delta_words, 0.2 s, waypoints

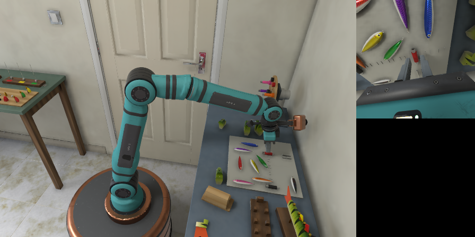R 432 823 841, 17 99 -3, 20 -1 98, 24. Base. Camera 875, 0 61 79, 100 0 0

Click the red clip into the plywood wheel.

R down 3 near 2 tipaway 0 B500500500
